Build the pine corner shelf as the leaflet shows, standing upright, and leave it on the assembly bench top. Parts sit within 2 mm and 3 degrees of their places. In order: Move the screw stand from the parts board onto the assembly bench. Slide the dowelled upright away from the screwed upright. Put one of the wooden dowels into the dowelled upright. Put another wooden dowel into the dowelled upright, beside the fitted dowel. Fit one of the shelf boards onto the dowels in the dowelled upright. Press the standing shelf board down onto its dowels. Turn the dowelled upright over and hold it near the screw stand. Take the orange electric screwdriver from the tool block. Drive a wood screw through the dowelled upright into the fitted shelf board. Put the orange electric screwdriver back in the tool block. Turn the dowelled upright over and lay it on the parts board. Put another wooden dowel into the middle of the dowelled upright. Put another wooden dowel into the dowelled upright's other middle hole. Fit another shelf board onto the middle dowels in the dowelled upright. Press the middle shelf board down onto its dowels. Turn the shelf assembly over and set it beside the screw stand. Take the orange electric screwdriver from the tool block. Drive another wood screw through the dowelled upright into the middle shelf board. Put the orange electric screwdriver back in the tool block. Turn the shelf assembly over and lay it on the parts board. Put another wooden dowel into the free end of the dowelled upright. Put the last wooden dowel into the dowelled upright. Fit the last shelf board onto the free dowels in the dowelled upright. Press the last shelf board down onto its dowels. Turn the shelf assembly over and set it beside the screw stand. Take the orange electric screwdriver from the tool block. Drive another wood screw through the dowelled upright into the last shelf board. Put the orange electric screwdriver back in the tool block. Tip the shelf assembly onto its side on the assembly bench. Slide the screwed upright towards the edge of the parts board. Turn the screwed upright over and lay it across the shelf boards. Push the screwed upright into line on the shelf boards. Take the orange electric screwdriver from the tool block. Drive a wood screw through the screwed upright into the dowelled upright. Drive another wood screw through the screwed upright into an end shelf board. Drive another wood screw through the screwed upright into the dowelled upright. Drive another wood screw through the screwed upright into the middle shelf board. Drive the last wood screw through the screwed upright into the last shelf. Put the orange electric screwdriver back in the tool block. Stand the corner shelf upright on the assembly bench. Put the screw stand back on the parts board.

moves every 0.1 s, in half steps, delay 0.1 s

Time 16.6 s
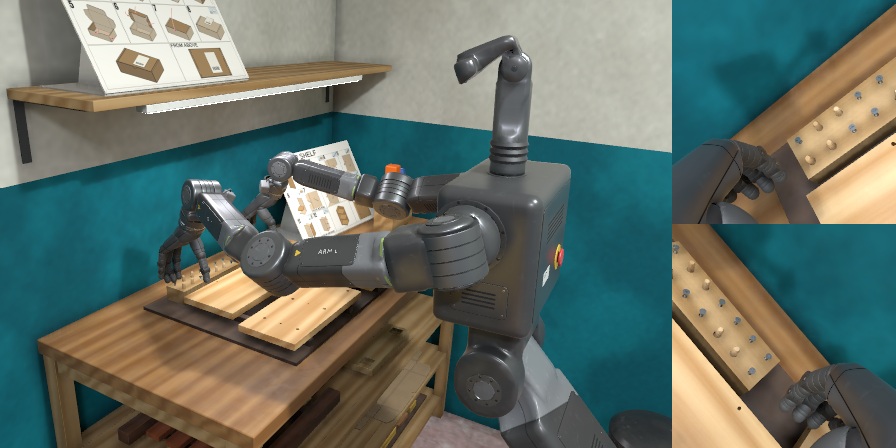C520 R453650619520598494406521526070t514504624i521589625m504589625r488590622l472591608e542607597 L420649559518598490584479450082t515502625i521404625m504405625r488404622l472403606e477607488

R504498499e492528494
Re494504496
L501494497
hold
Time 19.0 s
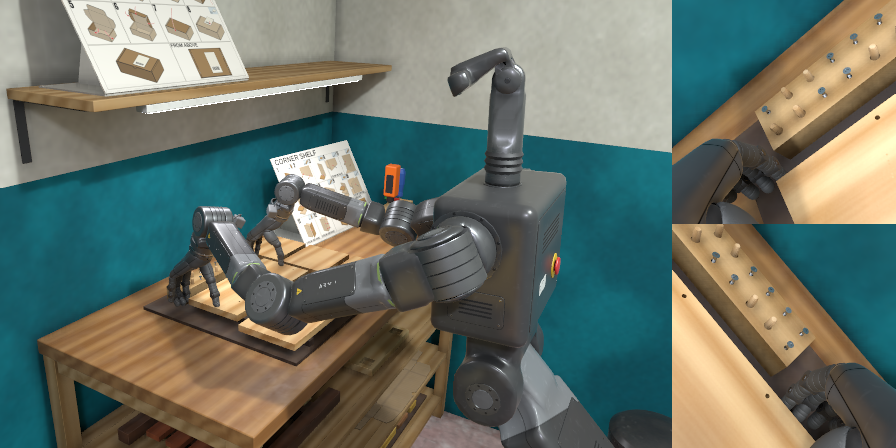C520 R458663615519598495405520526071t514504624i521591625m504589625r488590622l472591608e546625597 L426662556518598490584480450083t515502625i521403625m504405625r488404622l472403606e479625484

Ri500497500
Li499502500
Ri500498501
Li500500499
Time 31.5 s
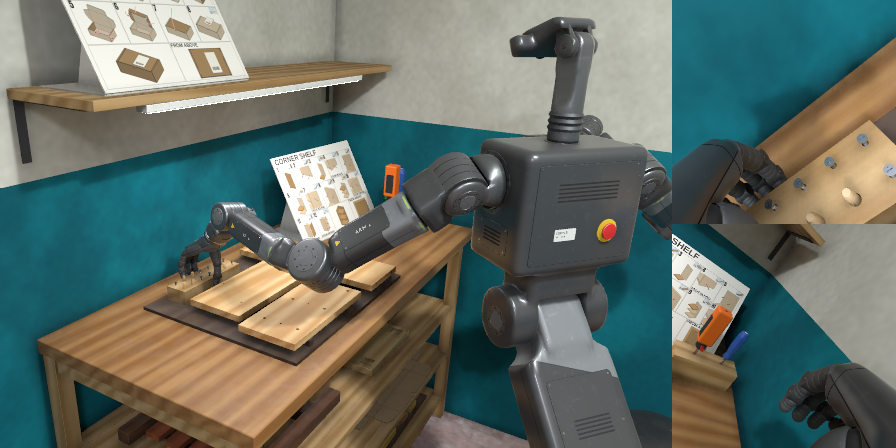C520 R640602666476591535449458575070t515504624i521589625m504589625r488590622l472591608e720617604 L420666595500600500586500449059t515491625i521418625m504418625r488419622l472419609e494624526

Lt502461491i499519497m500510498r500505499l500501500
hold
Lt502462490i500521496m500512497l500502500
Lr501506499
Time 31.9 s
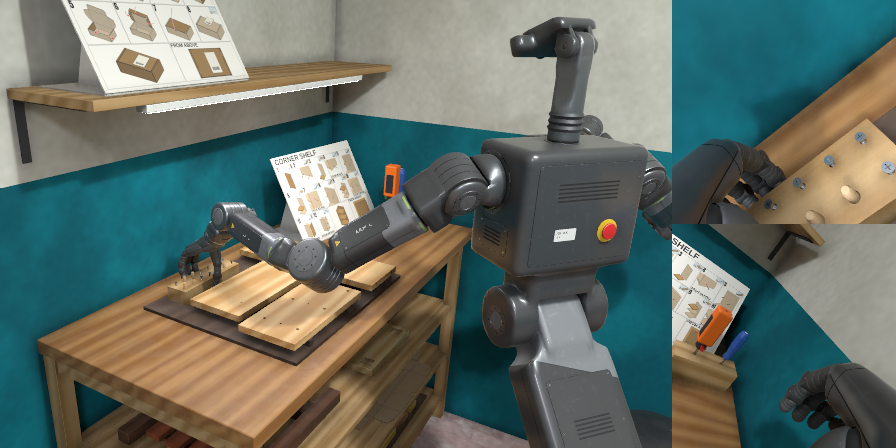C520 R640602666476591535449458575070t515504624i521589625m504589625r488590622l472591608e720617604 L420666595500600500586500449054t516489624i521420625m504419625r487420621l472420609e494624526

hold
Ll501502500
L503488501
L503470501
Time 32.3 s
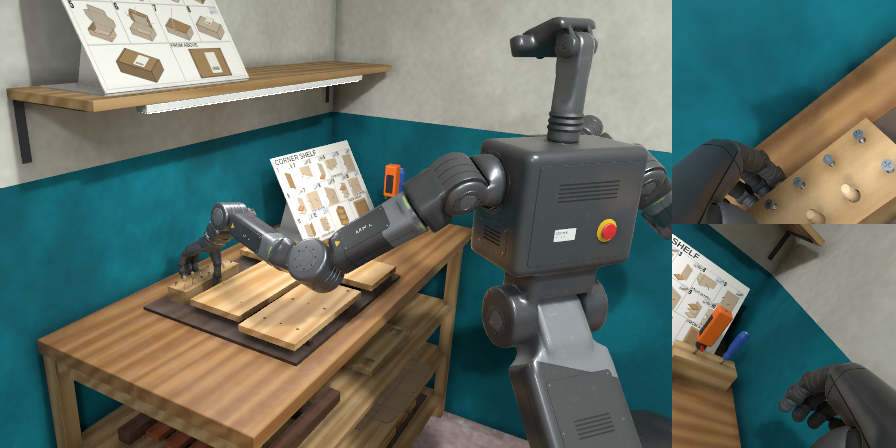C520 R640602666476591535449458575070t515504624i521589625m504589625r488590622l472591608e720617604 L420666595500600500586500449054t516488624i521420625m504420625r488420621l472421609e494624526

L500450500
L500442500
L502452499t500462490m501512498l500502500
hold
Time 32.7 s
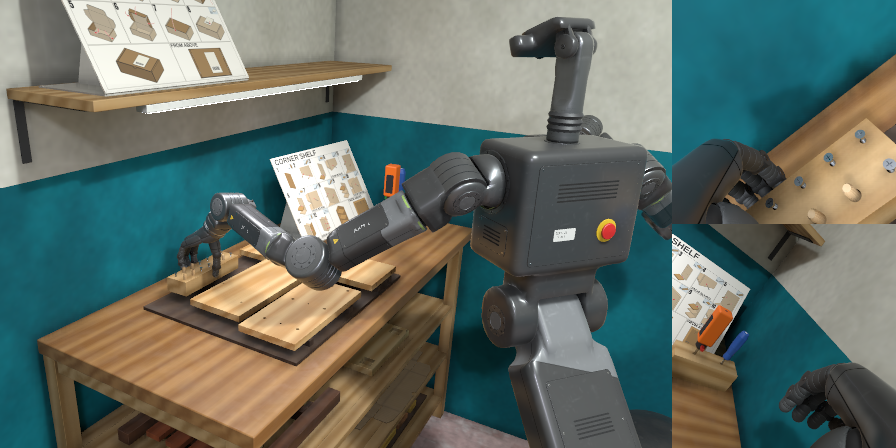C520 R640602666476591535449458575070t515504624i521589625m504589625r488590622l472591608e720617604 L419659595500600500586500450054t517489624i521420625m504420625r488420621l473421609e493622525

L502490499
hold
hold
L519488512
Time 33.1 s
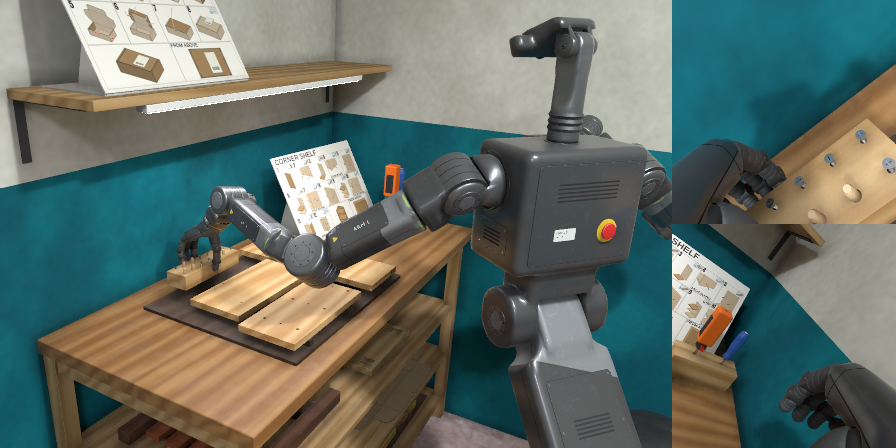C520 R640602666476591535449458575070t515504624i521589625m504589625r488590622l472591608e720617604 L420656595500600500586500449054t517489624i521420625m504420625r488420621l473421609e492622525

L536482526
L553480539t499462490r500505500l500503500
L562480546
L569480553
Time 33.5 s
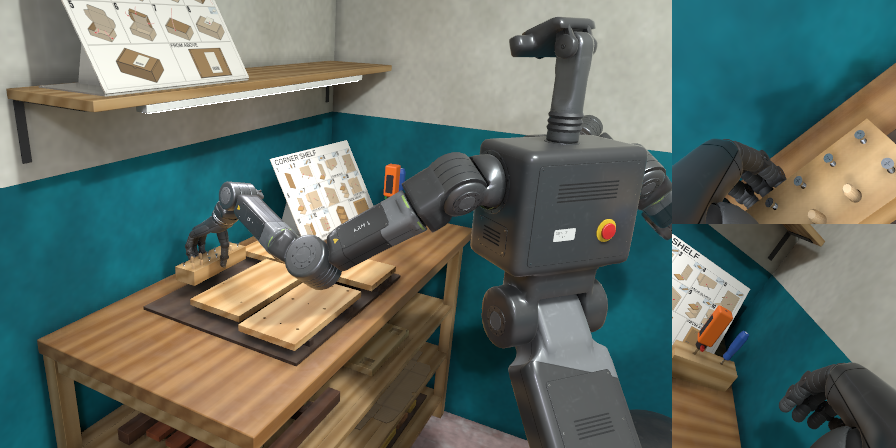C520 R640602666476591535449458575070t515504624i521589625m504589625r488590622l472591608e720617604 L426654600500600500586500450054t517489624i521420625m504420625r488420621l473421609e494623527

L571480554502502499500
L572484556
L571486554
L571486554
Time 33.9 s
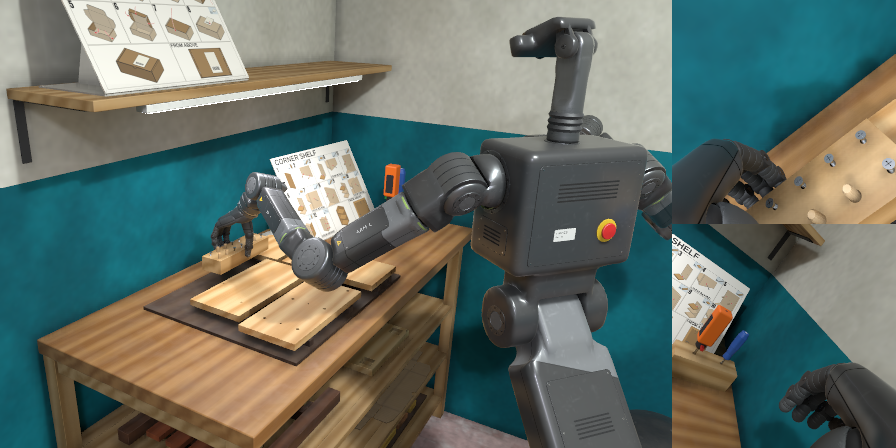C520 R640602666476591535449458575070t515504624i521589625m504589625r488590622l472591608e720617604 L440651611500600501586500449054t516489624i521420625m504420625r487420622l472421609e497626532

L573488553
L573490553t498462490r500506499l501503500e517506538
L572490556499502498500
L571490554
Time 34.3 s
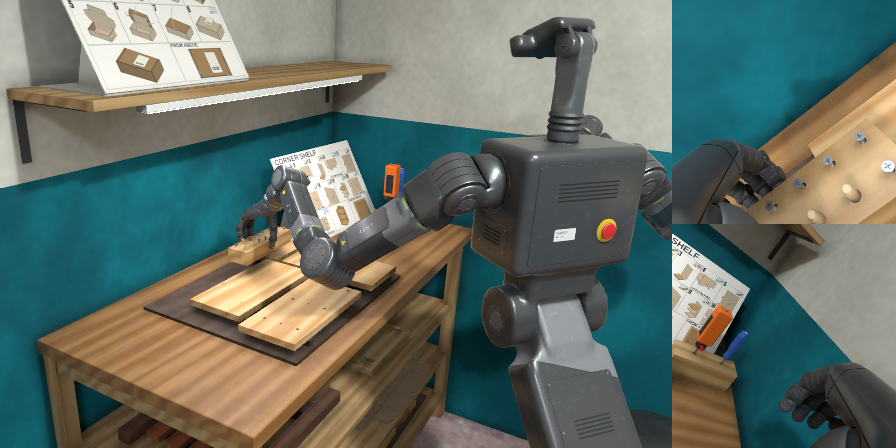C520 R640602666476591535449458575070t515504624i521589625m504589625r488590622l472591608e720617604 L455650623500600501586500449054t516489624i521420625m504420625r487420622l472421609e501629540

L571492552
L573492553
L571492554
L571494554502502499500
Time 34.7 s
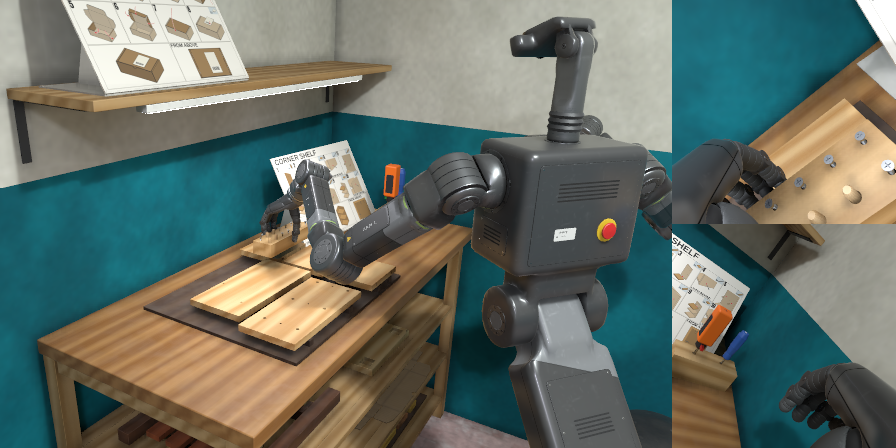C520 R640602666476591535449458575070t515504624i521589625m504589625r488590622l472591608e720617604 L470649634501600500586499448054t516489624i521420625m504420625r487421621l473421609e506630550

L573494553
L573496553
L571496552
L571500554
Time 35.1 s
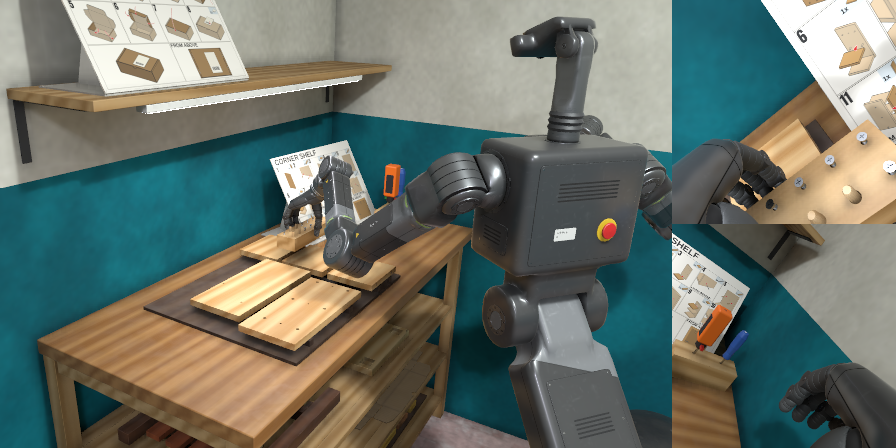C520 R641602666476591535449458575070t515504624i521589625m504589625r488590622l472591608e720617604 L485648646501600501585500448054t516489624i521420625m504420625r487421621l473421609e513630560

L571500552
L571500552
L571502552
L571504552502502499500e538484544
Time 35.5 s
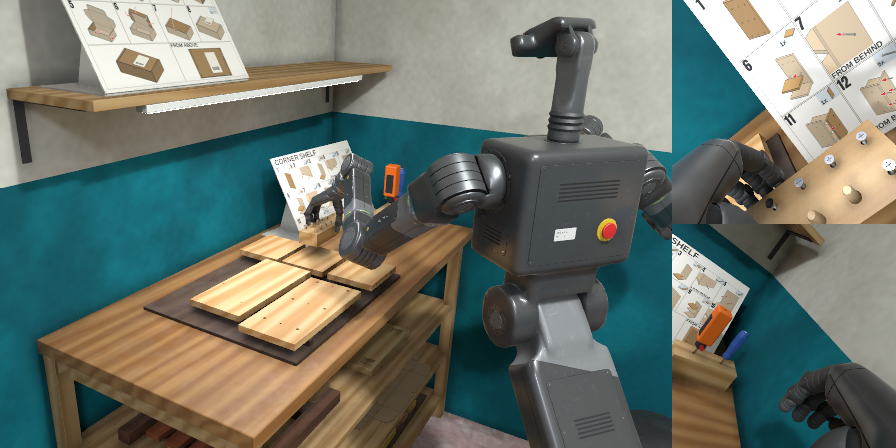C520 R641602666476591534449458575070t515504624i521589625m504589625r488590622l472591608e720617604 L500649658501600501585499448054t516489624i521420625m504420625r487421621l473421609e522629570

L568508551
L568512551
L569514553t497462490r501506499l500503500
L566524549
